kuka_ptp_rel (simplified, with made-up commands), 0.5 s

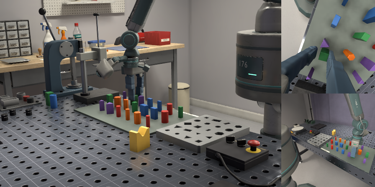R joints 29 65 89 0 26 39, 545 -285 46, 0 0 -100, 92 38 0, 33. Torso joints 404. Base. Camera 1148 1090 425, -41 -88 -24, -90 43 -4

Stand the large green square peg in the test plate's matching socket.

PTP_REL {A1 0.02, A2 0.13, A3 -0.29, A4 0.09, A5 0.27, A6 -0.08}
GRIP(0.0)
